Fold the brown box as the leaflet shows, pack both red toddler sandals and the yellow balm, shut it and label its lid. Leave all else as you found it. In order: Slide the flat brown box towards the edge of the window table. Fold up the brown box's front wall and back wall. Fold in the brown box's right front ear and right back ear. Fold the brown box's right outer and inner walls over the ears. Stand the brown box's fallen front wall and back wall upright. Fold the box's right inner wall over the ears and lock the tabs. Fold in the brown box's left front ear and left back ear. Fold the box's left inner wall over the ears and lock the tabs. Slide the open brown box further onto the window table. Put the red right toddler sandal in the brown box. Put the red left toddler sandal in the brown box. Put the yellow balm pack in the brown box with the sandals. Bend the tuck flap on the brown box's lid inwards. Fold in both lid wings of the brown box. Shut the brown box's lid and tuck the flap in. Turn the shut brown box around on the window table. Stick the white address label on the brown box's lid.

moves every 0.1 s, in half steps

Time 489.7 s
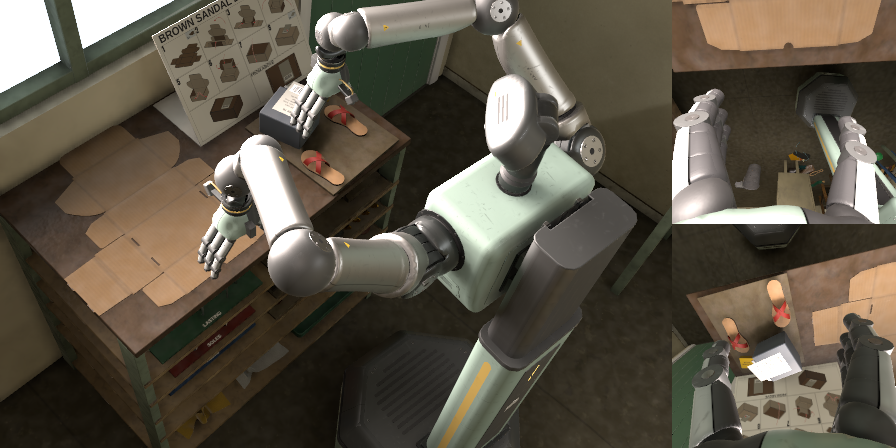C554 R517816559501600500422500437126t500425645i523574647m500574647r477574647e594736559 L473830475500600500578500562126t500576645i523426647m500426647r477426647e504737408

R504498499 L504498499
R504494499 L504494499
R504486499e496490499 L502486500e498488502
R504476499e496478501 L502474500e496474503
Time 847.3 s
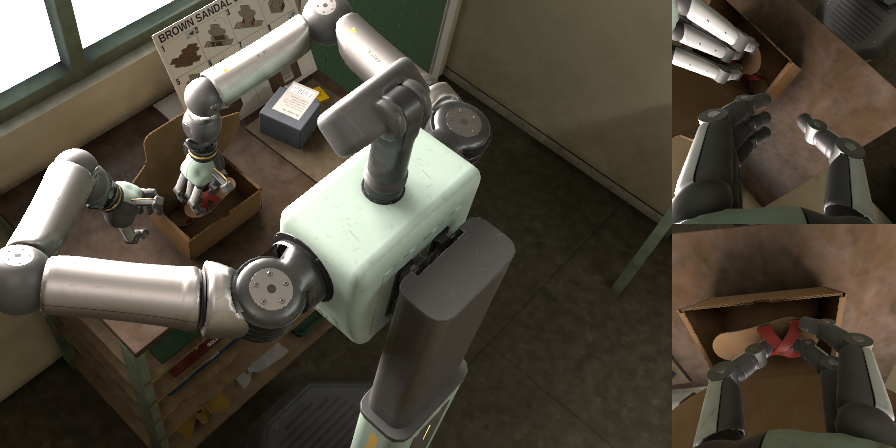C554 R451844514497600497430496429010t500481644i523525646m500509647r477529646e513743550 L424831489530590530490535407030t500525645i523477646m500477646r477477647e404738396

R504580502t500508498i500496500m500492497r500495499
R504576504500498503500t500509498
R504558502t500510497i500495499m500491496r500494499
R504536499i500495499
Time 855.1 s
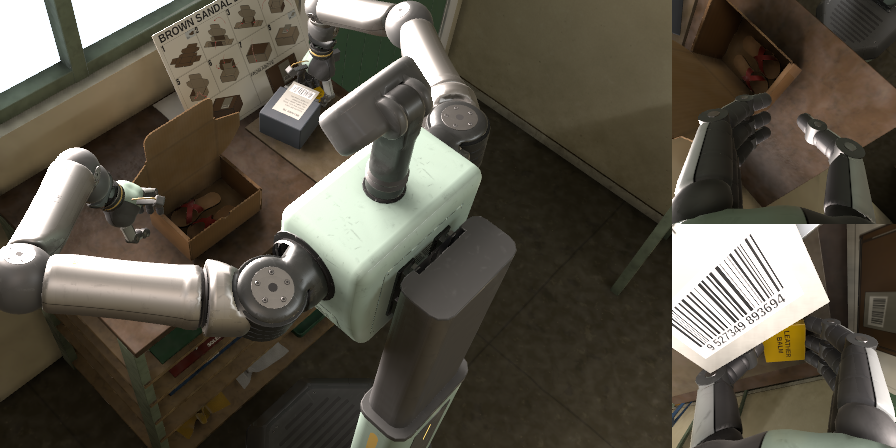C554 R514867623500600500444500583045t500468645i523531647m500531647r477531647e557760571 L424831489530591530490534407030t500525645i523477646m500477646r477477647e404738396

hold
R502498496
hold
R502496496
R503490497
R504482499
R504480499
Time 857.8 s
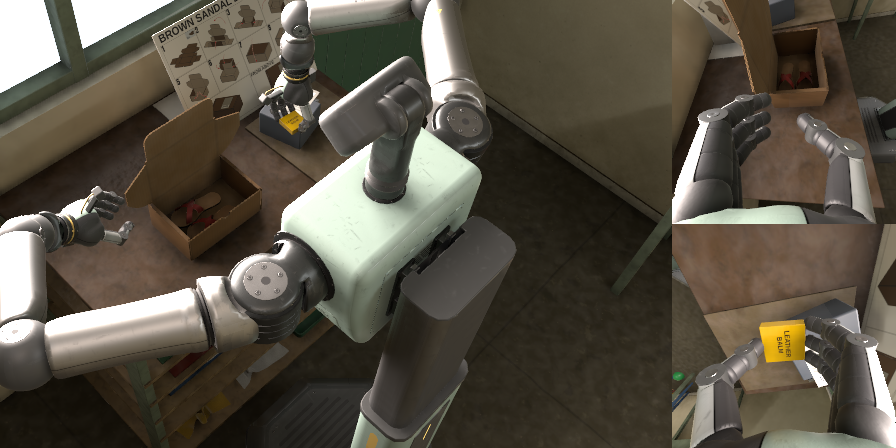C554 R498841573500600501432500573045t500468645i523531647m500531647r477531647e568744572 L410828488547560565571519432030t500525645i523477646m500477646r477477647e407753375

R469496409499492501500e456480495 L479494492504464466500
R469496409500492500500e451488494 L478494494504464466500
R464498413499494499500e439496491 L480496494504466469500
R440504419e417502485 L489496497503478480500
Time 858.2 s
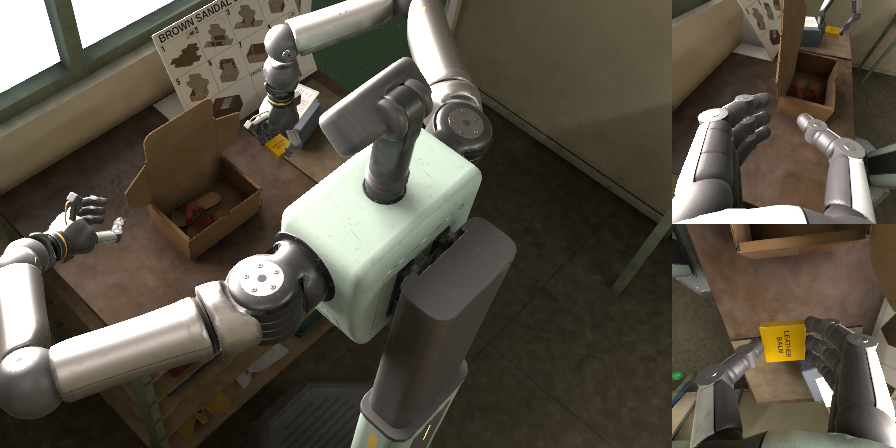C554 R489840553500600501428500570045t500468645i523531647m500531647r477531647e557741571 L405827486541548578588500453030t500525645i523477646m500477646r477477647e410758367

R414508427e399510477
R404510431e392508467
R401510431
R404510431
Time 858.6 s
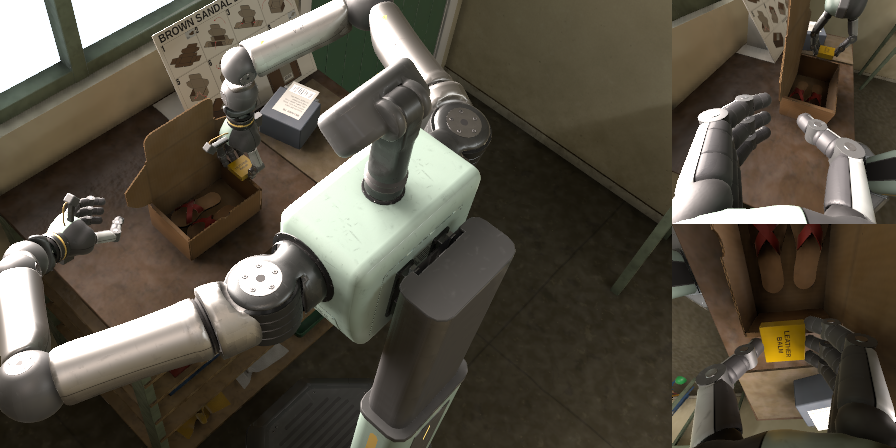C554 R471843540501600500428501570045t500468645i523531647m500531647r477531647e534742564 L405827487541547578589500454030t500525645i523477646m500477646r477477647e410759366

R411514432
R449534460500498503500
R486560488
R504572504
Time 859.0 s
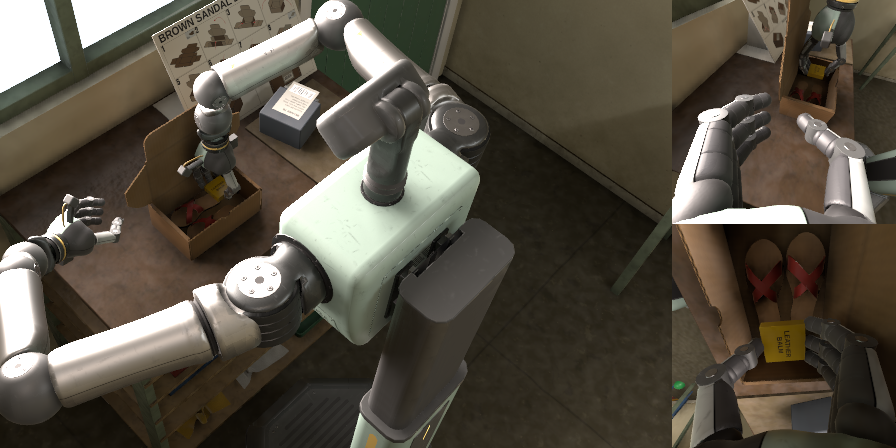C554 R458853530501600500428501569045t500468645i523531647m500531647r477531647e520749556 L405827486541547579589500454030t500525645i523477646m500477646r477477647e410759366

R507568504
R504550502
R501532499
R501524499
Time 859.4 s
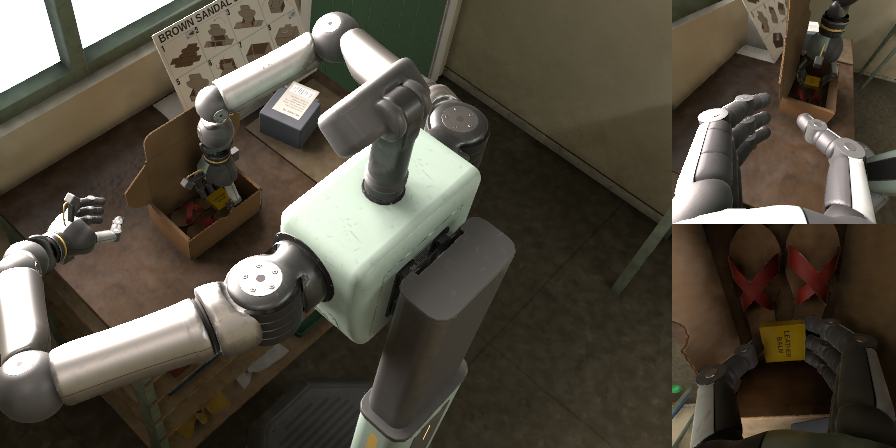C554 R458863531500600500428500569045t500468645i523531647m500531647r477531647e519757555 L405827487541547578589500454030t500525645i523477646m500477646r477477647e410759366

R504522499
R504514502
R503504503501500501500
hold
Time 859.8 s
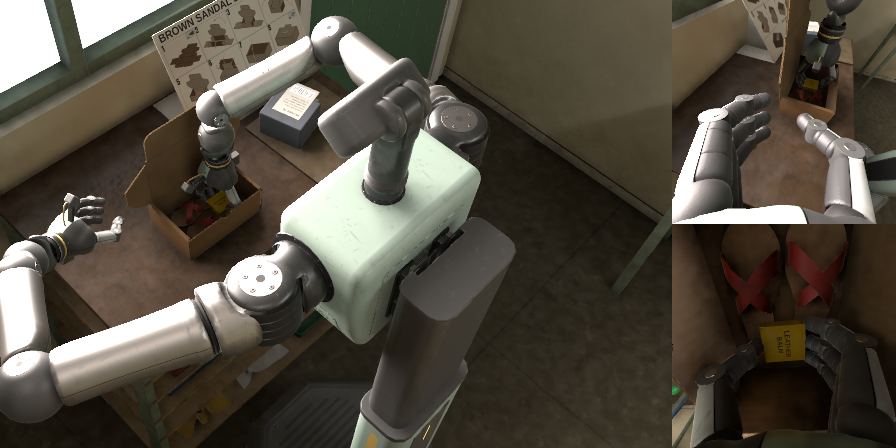C554 R458866531500600500428500569045t500468645i523531647m500531647r477531647e519759555 L405827487541547578589500454030t500525645i523477646m500477646r477477647e410759366

hold
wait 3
R503498503
hold
hold
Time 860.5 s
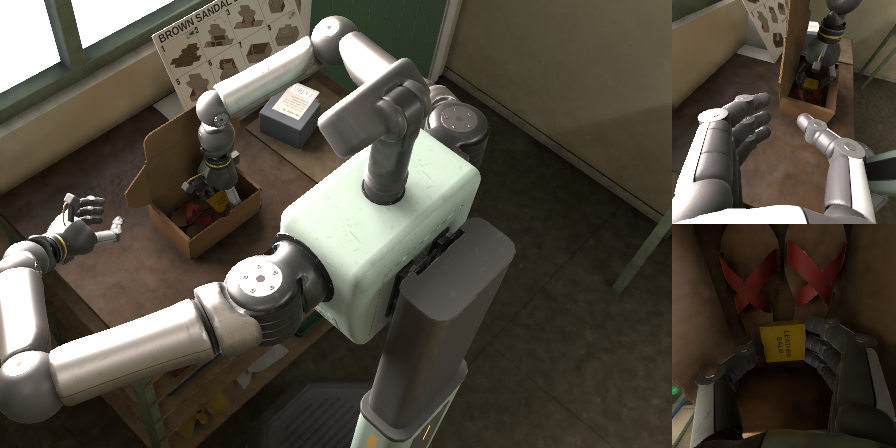C554 R458866531500600500428500569045t500468645i523531647m500531647r477531647e519759555 L405827487541547578589500454030t500525645i523477646m500477646r477477647e410759366

hold
R504500499
R504502499t500510498i500494499m500493499r500495499
Rt500503500i500498500m500498500r500498500
Rt500499500i500501500m500501500r500501500
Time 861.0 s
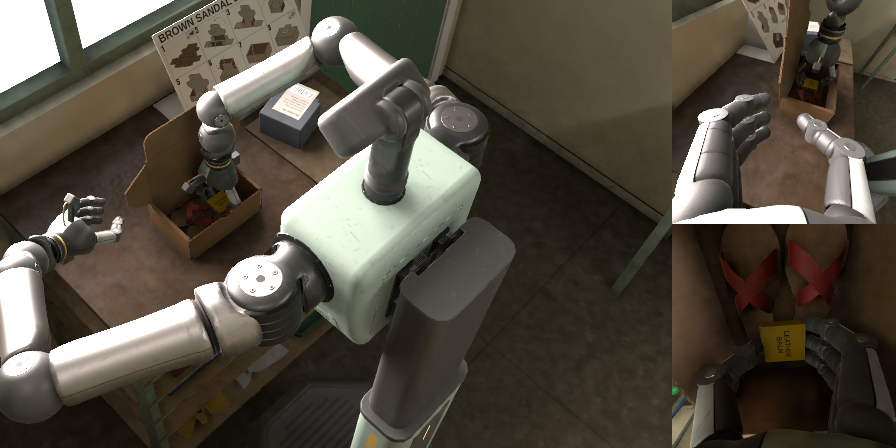C554 R458867531500600500428500569046t500467645i523531647m500531647r477531647e519759555 L405827487541547579589500454030t500525645i523477646m500477646r477477647e410759366

hold
Ri500501500m500501500r500501500
Rt500499500i500501500m500501500r500501500
Rt500497500i500503500m500503500r500503500
Rt500493500i500506500m500506500r500506500
hold
Rt500496500
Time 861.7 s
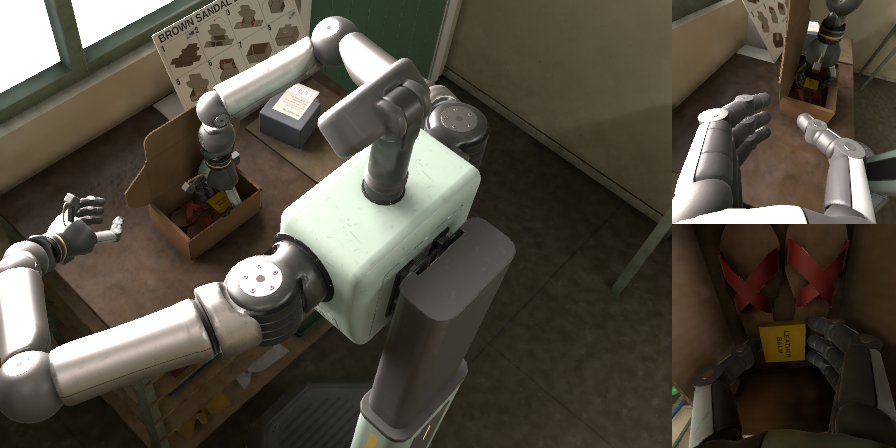C554 R458867531500600500428500569057t500462645i523537647m500537647r477537647e519759555 L405827487541547578589500454030t500525645i523477646m500477646r477477647e410759366

Rt500498500
R503498500
R503492500t500499500
R503464500
R503430500t500499500
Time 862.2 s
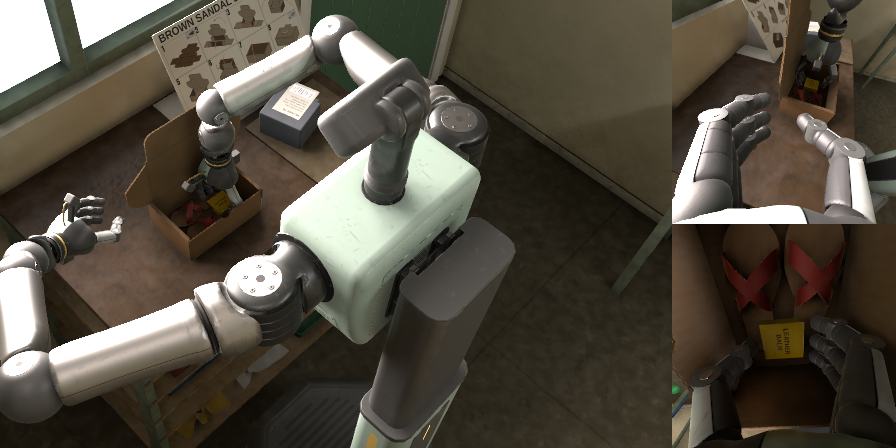C554 R458865531500600500428500569060t500460645i523538647m500538647r477538647e519758555 L405827487541547578589500454030t500525645i523477646m500477646r477477647e410759366

R501402499e507440507
R506390497500498500500t500502500i500498500m500498500r500498500e511432509
R511416497497482506500t500505500i500495500m500494500r500495500e524450513
R520456498495464510500t500509500i500491500m500491500r500491500
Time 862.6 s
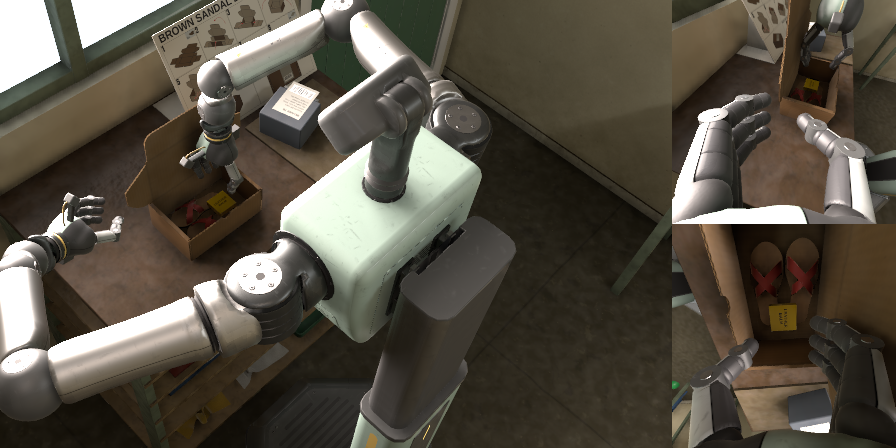C554 R459843530498600500424498565058t500461645i523537647m500537647r477537647e524745558 L405826486541547579589500454030t500525645i523477646m500477646r477477647e410758366

R524472499495456513500t500511500i500489500m500489500r500489500
R521470499495454515500t500512500i500489500m500489500r500489500
R523470498494454517500t500506499i500496499m500496499r500496499
R523470498495456515500t500501500i500499500m500499500r500499500
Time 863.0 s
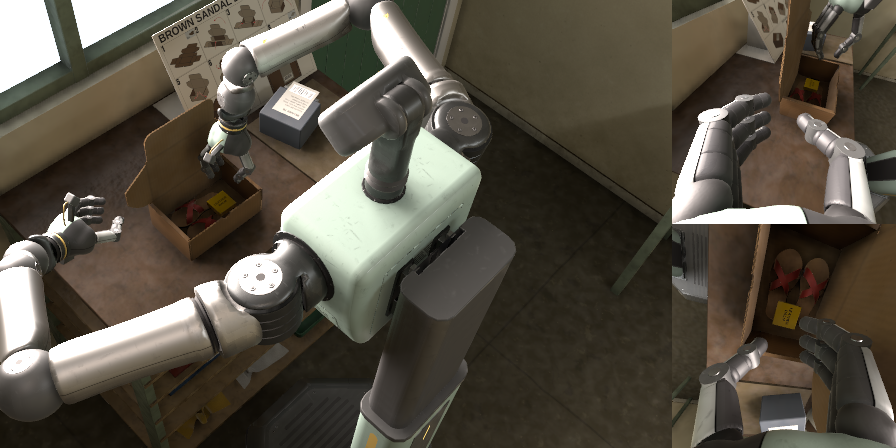C554 R463838530489599495409492540037t500471645i523526647m500526647r477526647e536742564 L405827487541547578589500454030t500525645i523477646m500477646r477477647e410758366

R523470498495456515500t500502500i500497500m500498500r500497500
R521472496494456514500t500504500i500498500m500497500r500498500e546488514
R523472498494454514500t500513496i500493498m500493498r500493498e548486513
R521472499495454515500t500502500i500499500m500499500r500499500
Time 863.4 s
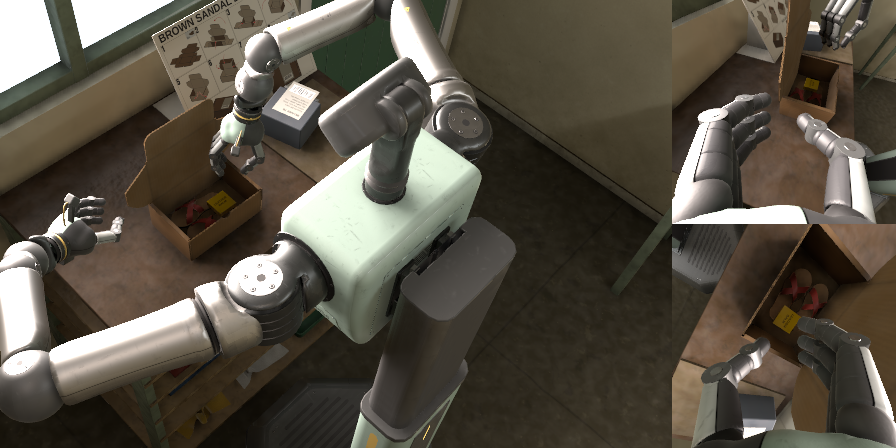C554 R467831529480597485402480503030t500476644i523523646m500523646r477523646e547739568 L405827487541547578589500454030t500525645i523477646m500477646r477477647e410759366

R521472499495456515500
R521472502491462514500m500502501
R518476516479488509500
R513482531463514505500
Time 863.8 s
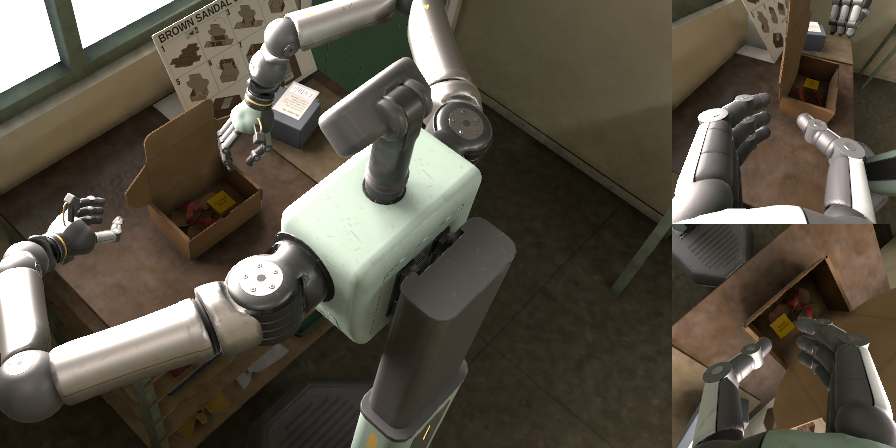C554 R471825530475592471406469483029t500476645i523523647m500523647r477523647e559739571 L405827486541547579589500454030t500525645i523477646m500477646r477477647e410759366

R512486539458524502500
R513486540456526500500
R512486539455528502500
R510486537455528502500
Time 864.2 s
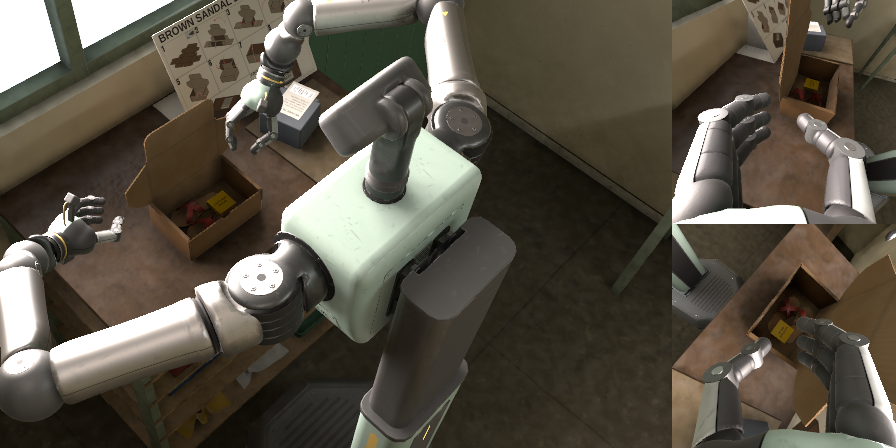C554 R473821539466579448406468512030t500476645i523523647m500523647r477523647e572747573 L405827487541547578589500454030t500525645i523477646m500477646r477477647e410759366

R512486536458528502500
R512486536458528502500e540528498
R512486536456528503500
R512486536456526503500
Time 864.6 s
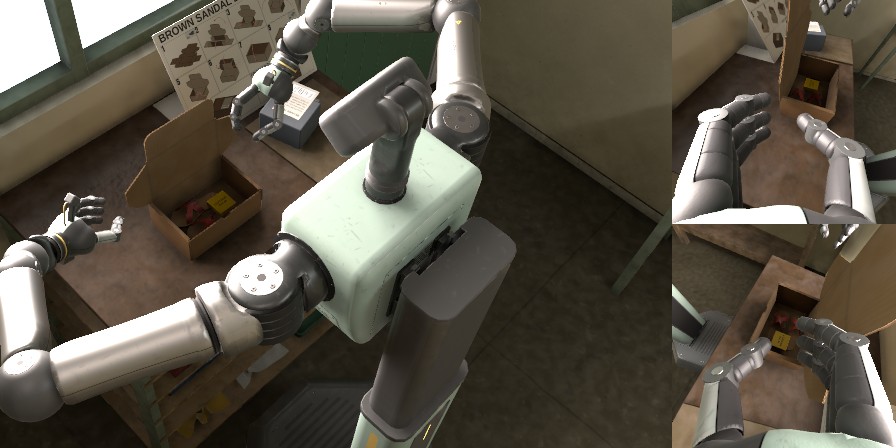C554 R474818546453558434412475541030t500476645i523523647m500523647r477523647e582754572 L405827487541547578589500454030t500525645i523477646m500477646r477477647e410759366

R512488536455526502500
R510486534455528502500
R512486533458528502500
R513488531460526502500
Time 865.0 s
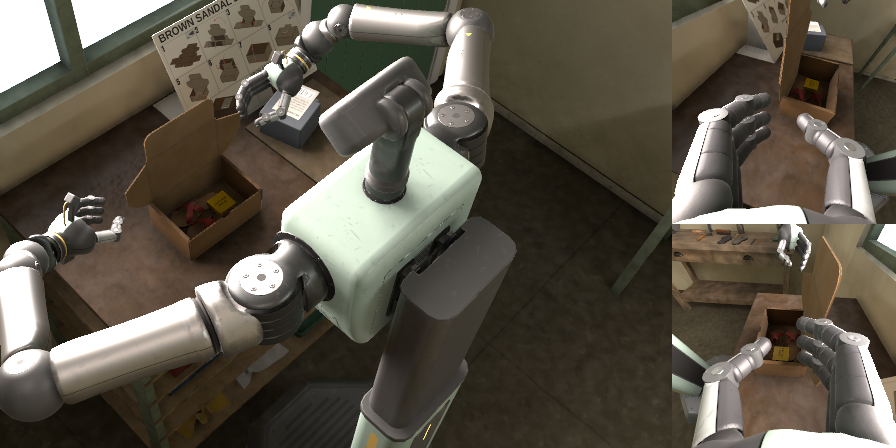C554 R476815554438535429423493564030t500476645i523523647m500523647r477523647e591762570 L405827487541547578589500454030t500525645i523477646m500477646r477477647e410759366

R507492519474516502500
hold
R500498497
hold
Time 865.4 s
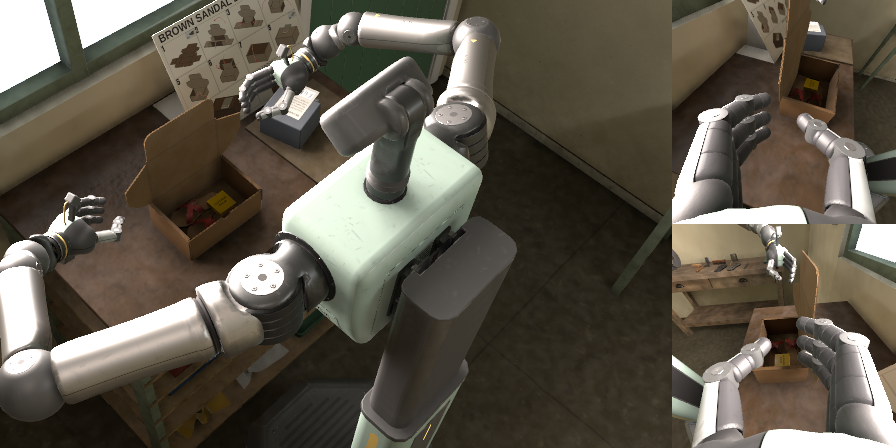C554 R477813557433526431428500569030t500476645i523523647m500523647r477523647e593765569 L405827487541547578589500454030t500525645i523477646m500477646r477477647e410759366

hold
hold
hold
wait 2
R470490498490500510500t500501500i500499500m500499500r500499500 L502504523510506493500
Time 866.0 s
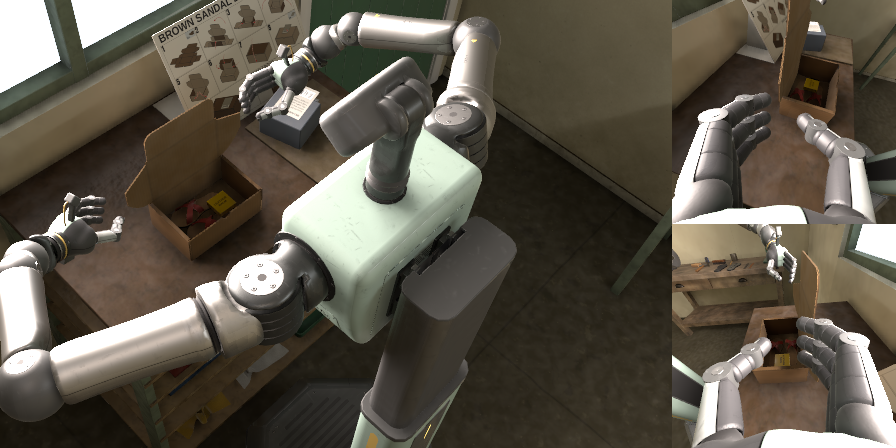C554 R477813557433526431428500569030t500476645i523523647m500523647r477523647e594765569 L405827487541547578589500454030t500525645i523477646m500477646r477477647e410759366

R439482500478500521500t500504499i500498499m500498499r500498499 L504510548522514488500
R425484502475500523500t500501500i500498500m500498500r500499500 L503516558526516484500
R428484499477502522500t500502500r500499500 L503512558524514485500t500498499i500501500m500501500r500503499
R445488483487502515500t500506498i500497499m500496499r500496499 L521506552516508491500t500494499i500504500m500505500r500506499
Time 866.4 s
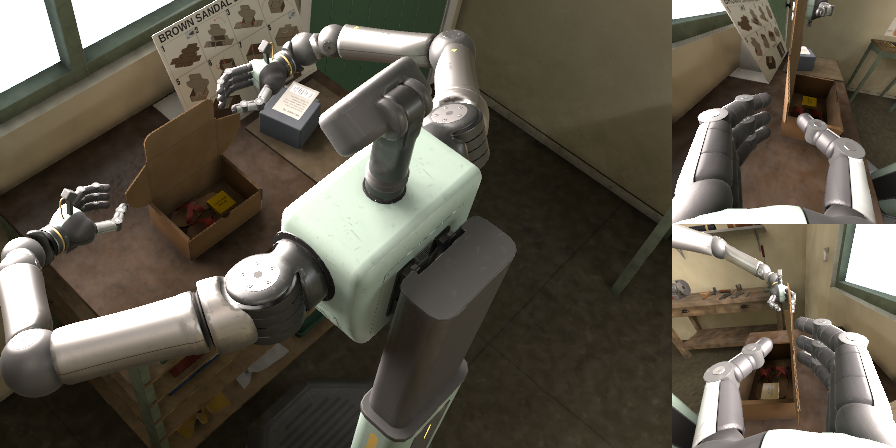C554 R461809557431503428428501569027t500477645i523521646m500521647r477522646e581777568 L406829499553528580583499445030t500525645i523477646m500477646r477478647e407768380

R465494469t500502500i500498500m500498500r500498500 L538498544506502497500t500495500r500506500
R471494461r500499500 L547494541t500496500i500504500m500505500r500505500
R474496464t500506498i500496499m500497499r500497499 L540496539t500496500i500504500m500505500r500504500
R482500481t500500501i500498500m500499500r500498500 L525500526t500496500i500504500
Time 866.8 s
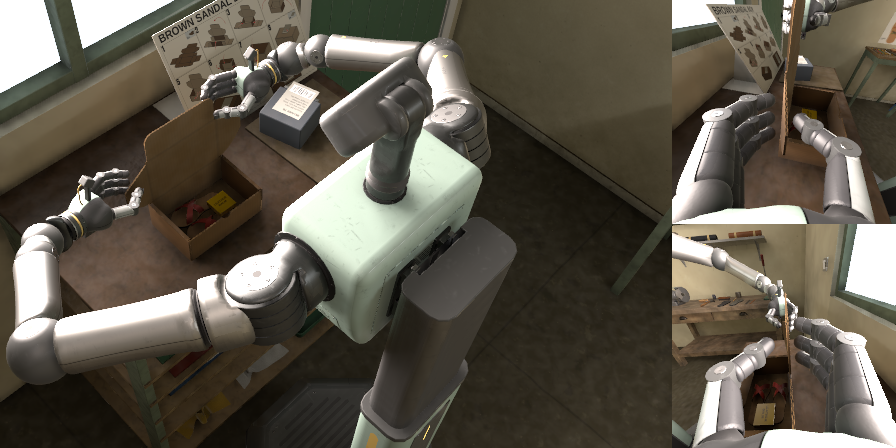C554 R454808550430501428428499570021t500480644i523519646m500519646r477520646e577780568 L414829508555526580583500444019t500520645i523481646m500483647r477484647e407771386

R493500496t500503500m500498500 Lt500497499i500501500m500501500
Rt500498502i500501501m500501501r500501501 Lt500499500i500501500m500501500
Rt500501500i500500501m500500501r500500501 Lt500497500i500503500m500502500r500502500
R504498496t500499500 Lt500497501i500504500m500505500r500504500
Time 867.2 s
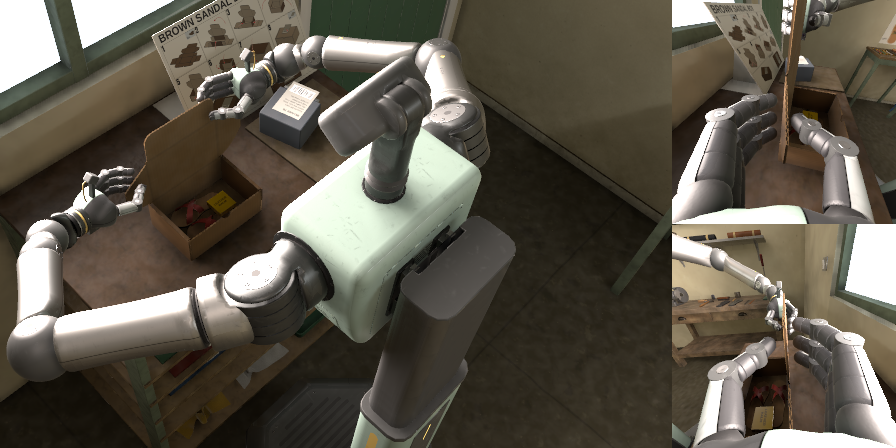C554 R453809550430501429429500570019t500481645i523518646m500518646r477519646e576781568 L415829510554526580583500444015t500517644i523483646m500484647r477485646e407772386

Rt500499500e494494503 Lt500496500i500504500r500504500
Lt500496500i500505500m500505500r500505500
Lt500495500i500505500m500505500r500505500
Li500505500m500505500r500505500
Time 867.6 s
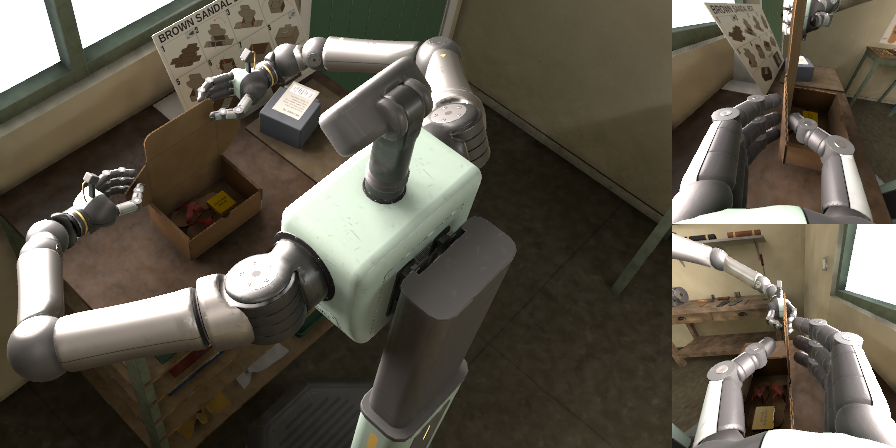C554 R453809550430501429429500570020t500481644i523518647m500518647r477518647e576780568 L415829510554526580583500444005t500513645i523489646m500490647r477491647e407772386

Lt500496500i500505500m500505500r500505500
Li500505500m500504500r500504500
Lt500498499i500500499m500501499r500501499
Lt500492496i500502498m500504498r500503498
Lt500486493i500505497m500506496r500506496
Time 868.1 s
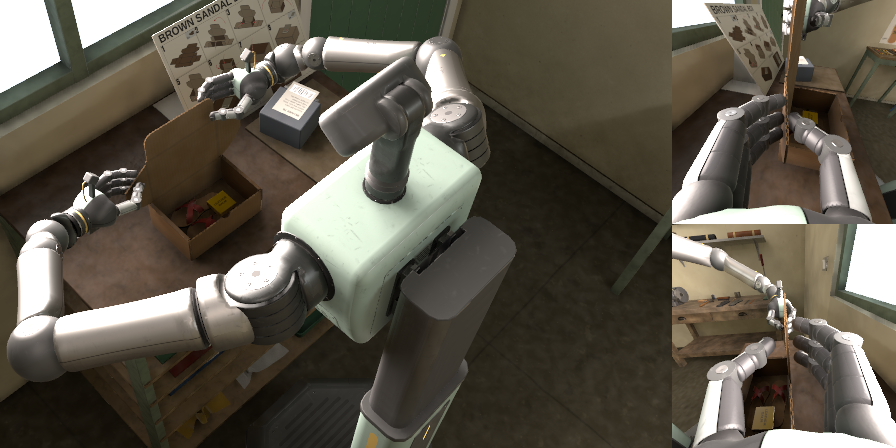C554 R453809550430501429429500570020t500481645i523518647m500518647r477518647e576780568 L415829510554526580583500444000t500511645i523493646m500493647r477494646e407772386

Lt500484492i500507497m500508496r500507496
Li500506498r500507497
Lt500486493
Li500504499m500509497
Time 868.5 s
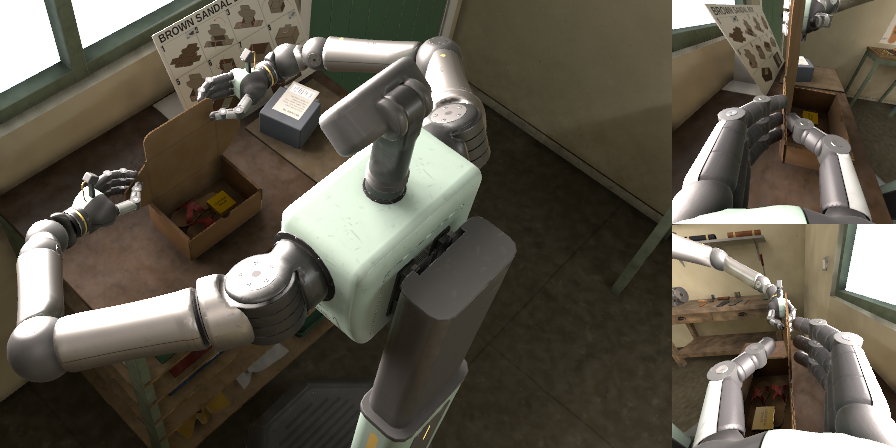C554 R453809550430501429429500570020t500481645i523518647m500518647r477518647e576780568 L415829510554525580583500444000t500509644i523495645m500493646r477494646e407772386

L503502500i500502500r500508497
hold
hold
L500502494
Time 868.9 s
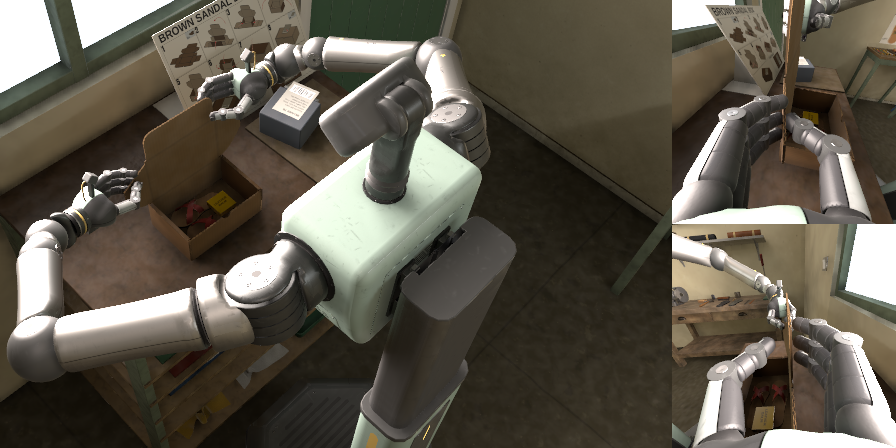C554 R453809550430501429429500570020t500481645i523518647m500518647r477518647e576780568 L415829510554525580583500444000t500508644i523495645m500493647r477494646e407772386

L496502490
L497502491m500510495
hold
hold
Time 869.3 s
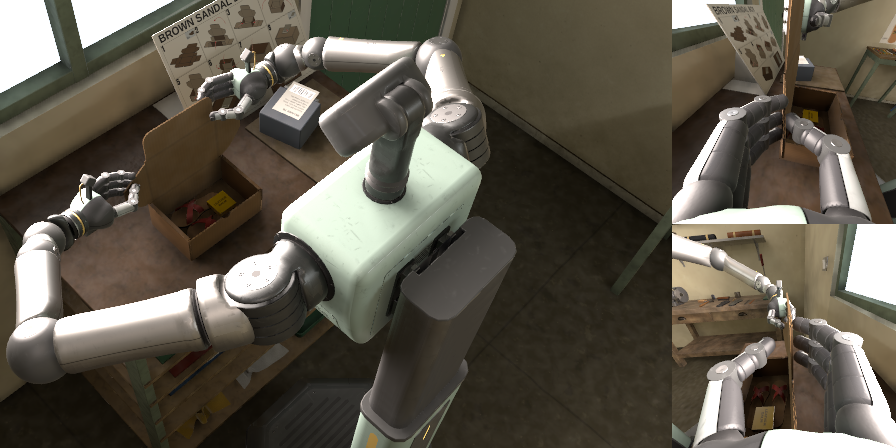C554 R453809550430501429429500570020t500481645i523518647m500518647r477518647e576780568 L414829509554525580583500444000t500508644i523495645m500493647r477493646e407771386

R499498501499498501500t500501501i500497500m500497500r500498500
R496496501t500504501i500494500m500494500r500494500
hold
R500498500t500506500i500494500m500494500r500494500
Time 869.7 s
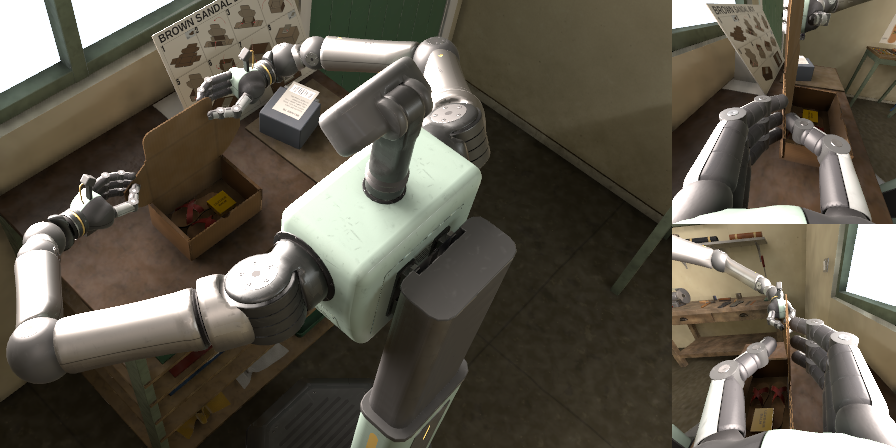C554 R452808550431500428428500569015t500482645i523515647m500515647r477515647e575780568 L414829508554526580583500444000t500508644i523495645m500493647r477494646e407771386

Rt500506500i500494500m500494500r500494500
Rt500506500i500494500m500494500r500494500
Rt500506499i500493499m500493499r500494499
R503498497501500501500t500506499i500494499r500494499 Lt500488494i500501499m500510495r500510495
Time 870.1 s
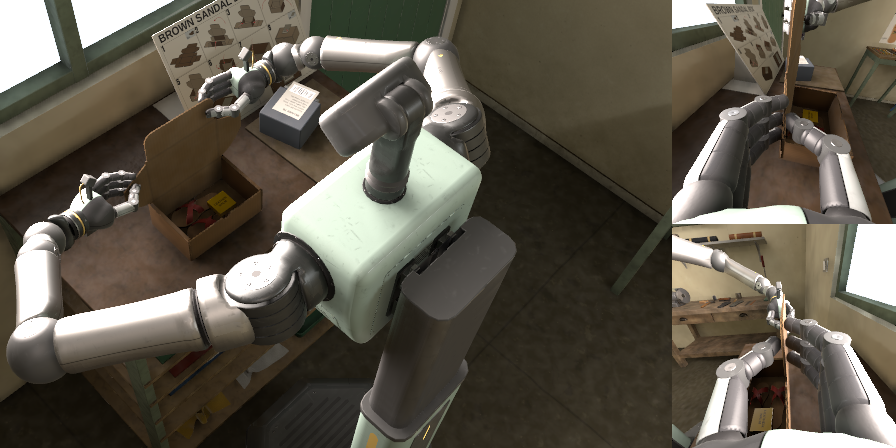C554 R452808550431500428428500569002t500489645i523508647m500508647r477508647e575780568 L414829508554526580583500444000t500508644i523496645m500493646r477493646e407771386

R504500493511500509500t500503499i500497499m500498499r500498499
R509500492521500519500t500509496i500496498m500496498r500496498
R513500490523500525500t500514493i500492496m500493497r500494497 L501498499
R513502490525498526500t500516492i500490495m500492496r500493497 Lt500487494i500499501r500509496e497494508
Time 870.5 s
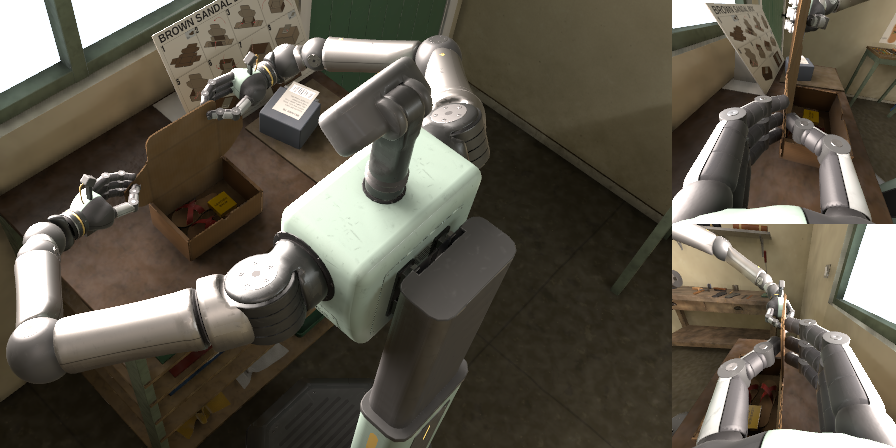C554 R453809549431500428429486569000t500490645i523508648m500507647r477506646e577779568 L414829508554526580583500444000t500509644i523496644m500493646r477494646e407771386

R512502489525498526500i500488494m500491496
R512502489525500526500
R510502490525500526500m500492497r500496499
R510504490525500526500i500486494r500497499 Li500504498m500509496
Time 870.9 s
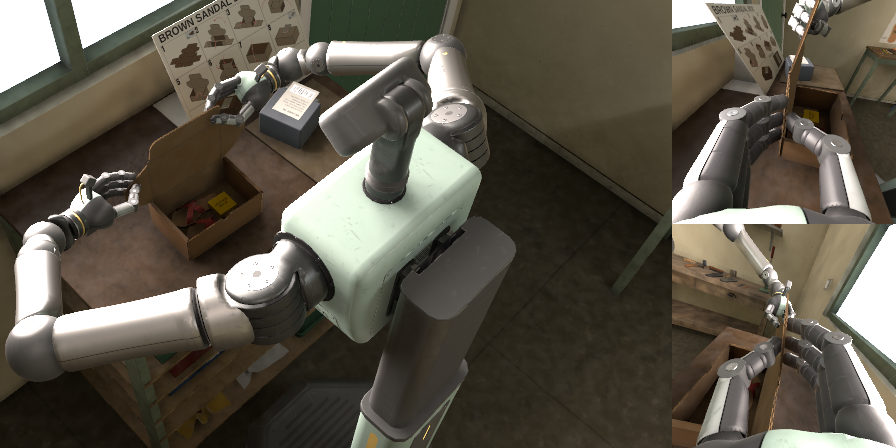C554 R455810547431500428435457562000t500491645i523510648m500506646r477503645e578778568 L414829508554526580583500444000t500509644i523495645m500494646r477493646e406770386

R509504492523500525500
R509506492525500526500
R509506492525498526500i500483493r500499500
R509506492525498526500
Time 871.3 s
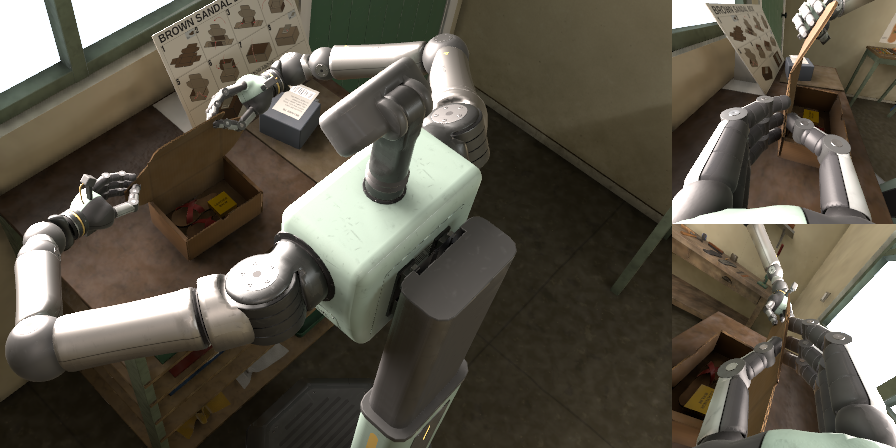C554 R457811545431500428445435553000t500491645i523511648m500507647r477502645e580778568 L414829508554526580583500444000t500509644i523498644m500494646r477493646e406770386

R509508492526500525500
R507510493526500525500e494490503
R507508493525500526500
R507508493525500526500
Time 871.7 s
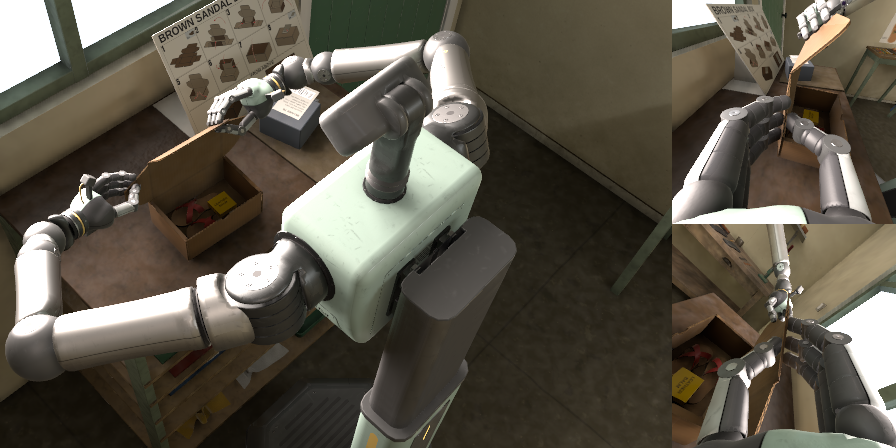C554 R458813544431500428459417539000t500491645i523511648m500507647r477503646e580776569 L414829508554526580583500444000t500509644i523498644m500494646r477492647e406770386

R507510493526500528500
R506510495526500528500
R506512495525498526500 Lt500487494m500508497r500512495
R504512496525498523500
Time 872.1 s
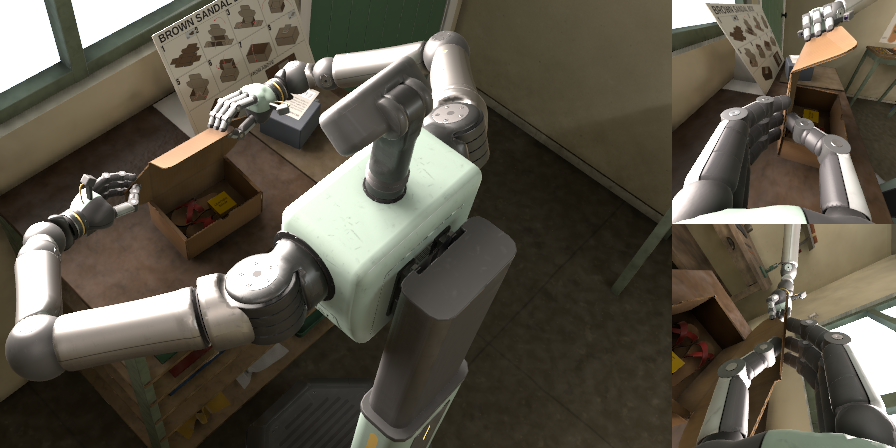C554 R459815543431500428475406524000t500491645i523510648m500507647r477504646e580776569 L414829508554526580583500444000t500509644i523498644m500494646r477492647e406770386

R503512497526500525500
R503512497525500526500r500496498
R503512497525500526500
R503514497526500525500
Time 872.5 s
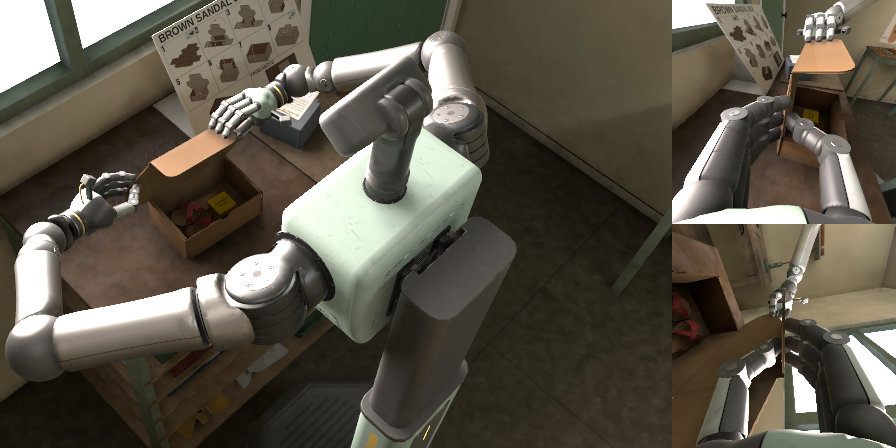C554 R460818543431500428496400504000t500491644i523508647m500507647r477506647e578776569 L414829508554526580583500444000t500509644i523499644m500493646r477492647e406770386

R501516499530500529500i500487494r500493496
R500520500533500535500
R499520501534500536500e476504501
R499520501533500532500 Li500504498r500510495
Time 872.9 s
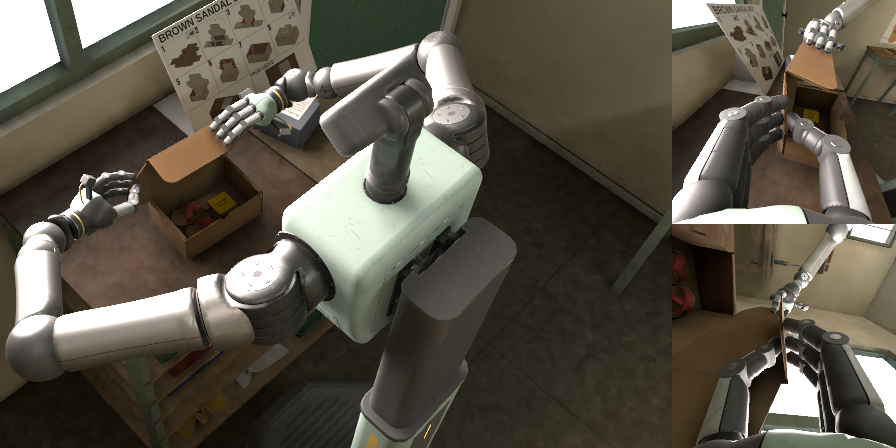C554 R460821543431500428518403483000t500492644i523507647m500507647r477507647e576776569 L414829508554526580583500444000t500509644i523496645m500493646r477494646e406770386

R499512501521500519500i500490496m500491496r500490496
hold
R503500500501500501500
hold
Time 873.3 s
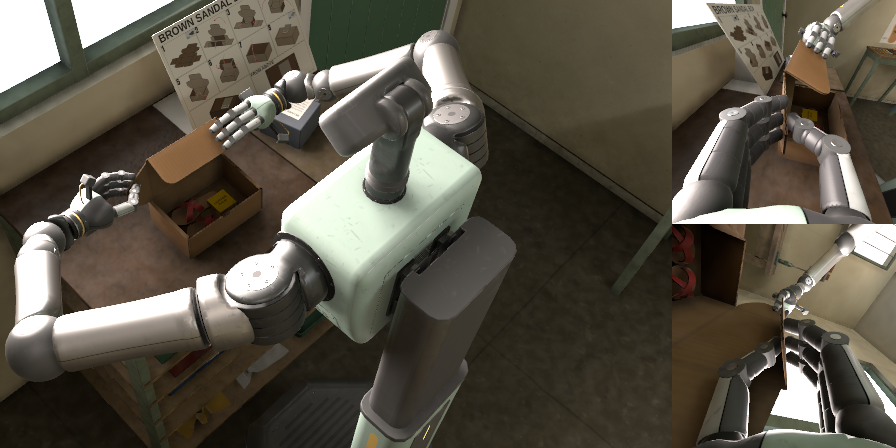C554 R459824543431500428530409471000t500492644i523507647m500507647r477507647e575776569 L414829508554526580583500444000t500509644i523496645m500493646r477494646e406770386

Li500506497r500508497
R501498499499500499500t500510495i500492496m500493497r500493497
R504496499493502493500t500503499i500497499m500498499r500498499
R508492500486504485500t500499500i500501500m500501500r500501500
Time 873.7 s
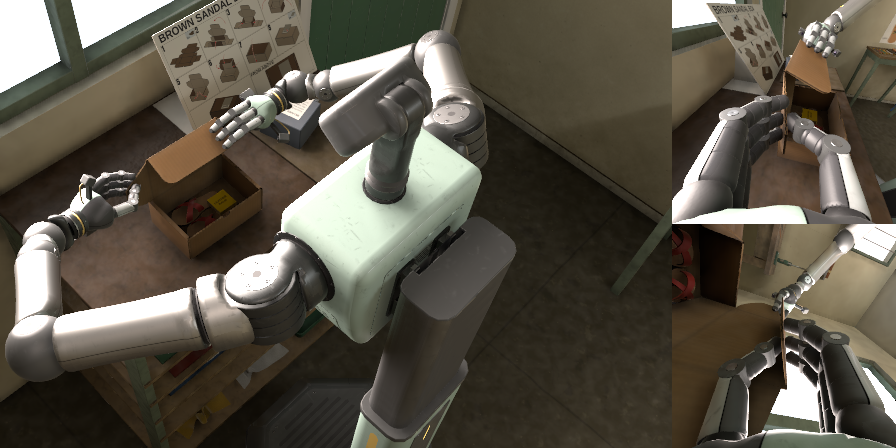C554 R459823543430500428526407475000t500491645i523508647m500508647r477507647e575776569 L414829508554526580583500444000t500509644i523496645m500493646r477494646e406770386

R508490500484504483500
R507490502484504483500r500499500
R508488503478502477500r500499500
R510484505471502472500t500498499i500501499m500501499r500501499
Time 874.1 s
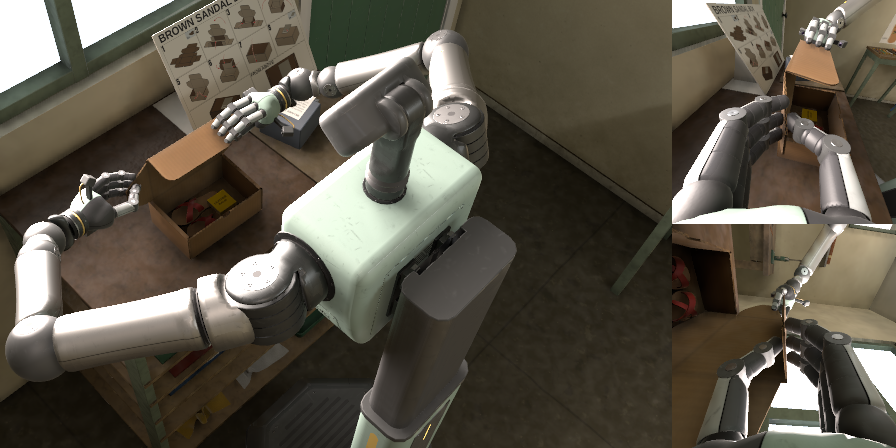C554 R461821544429500430513402486002t500490645i523510648m500509648r477509647e579776569 L414829508554526580583500444000t500509644i523496645m500493646r477494646e406770386

R508484503467500468500t500493500i500506499m500506499r500506499
R510482505467500468500t500489500i500510499m500511499r500511499
R517480515467500468500t500488501i500514499m500514499r500514499
R523480525466500467500i500513499m500510500r500510500 Lt500487494i500507496m500507497
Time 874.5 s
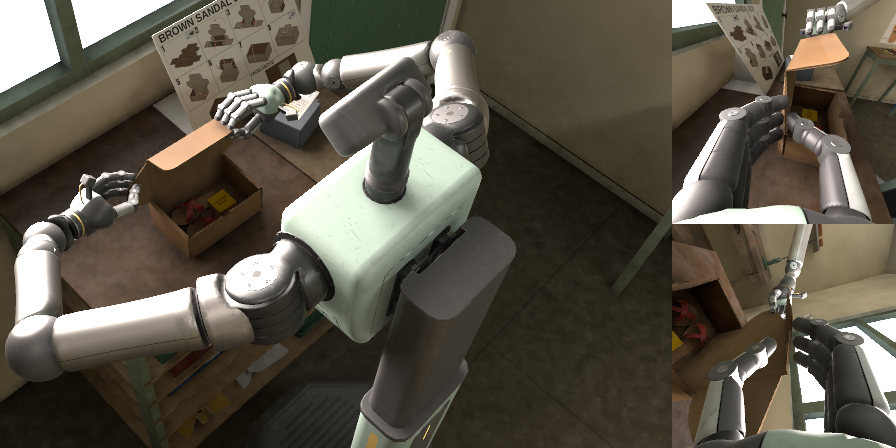C554 R464817547429500430485402515022t500480645i523521646m500520646r477520646e583775569 L414829508554526580583500444000t500509644i523497644m500493646r477494646e406770386

R527480532464500465500i500508499m500504500r500505500
R526482530466500467500i500501500r500501501e511492500
R516488526471504464500i500497501
R506494521477504461500i500496501
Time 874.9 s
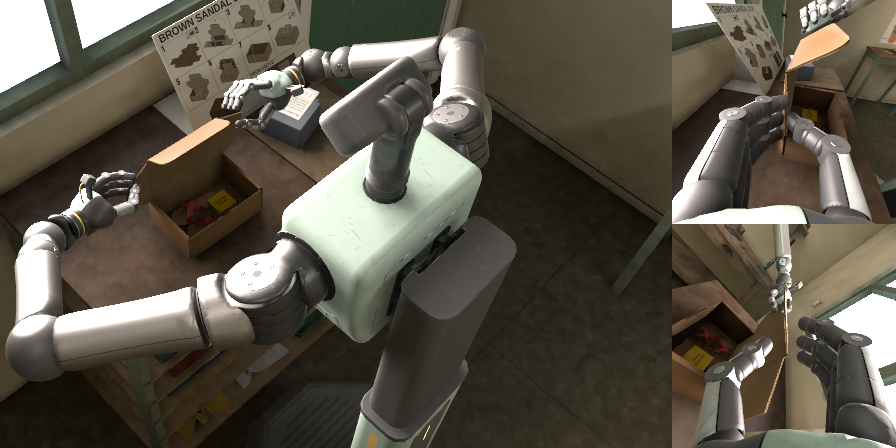C554 R468814554428503431459417538028t500477645i523524646m500522646r477522647e588773568 L414829509554526580583500444000t500509644i523497644m500493646r477494646e406770386

R502498520480504458500
R499498520480506458500
R501496521480506458500
R502496520481506460500
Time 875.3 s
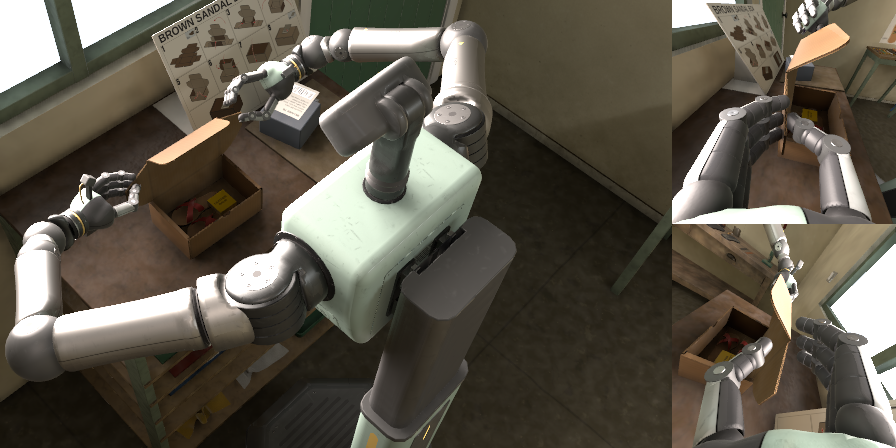C554 R468814559428516432438441552028t500477645i523522647m500522646r477522647e588769569 L414829509554526580583500444000t500509644i523497644m500493646r477494646e406770386

R501498521481506460500
R501498518481506460500
R497500508483510461500
R492504500485516464500
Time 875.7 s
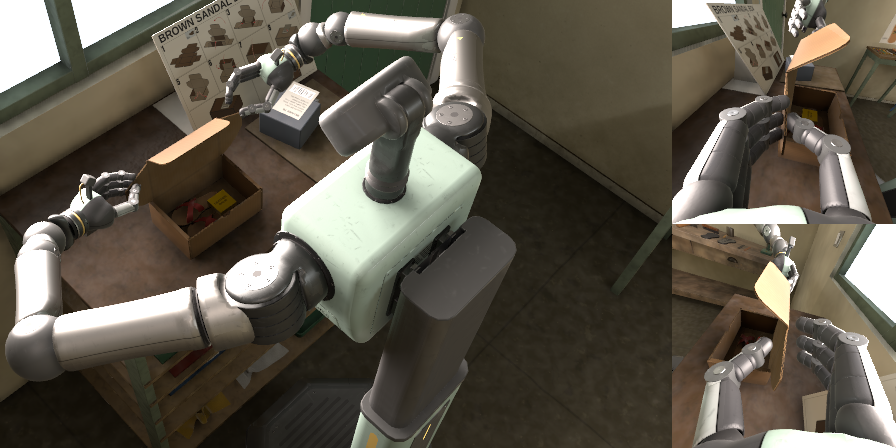C554 R467815562430528434429469563028t500477645i523522647m500522646r477522647e586765570 L414829509554526580583500444000t500509644i523497644m500493646r477494646e406770386

R492506494487520466500
R492506494487520466500e496486504
R493506496487520466500
R492506497488518467500
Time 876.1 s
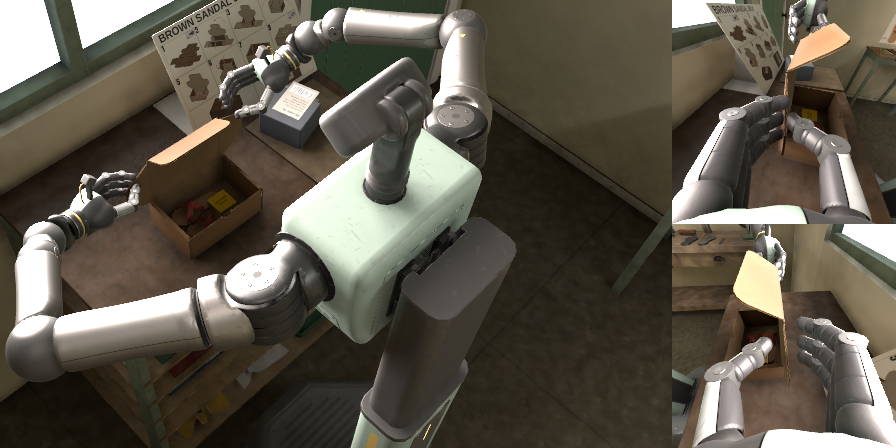C554 R465817561429538440433491574028t500477645i523522647m500522646r477522647e586763571 L414829508554526580583500444000t500509644i523497644m500493646r477494646e406771386

R496504496492510480500
hold
R501498499
hold
R501498499t500502500i500498500m500499500r500498500 Lt500491496i500506497m500505498r500506497
R499504496t500505500i500495500m500496500r500495500 Lt500497499i500502499m500502499r500502499
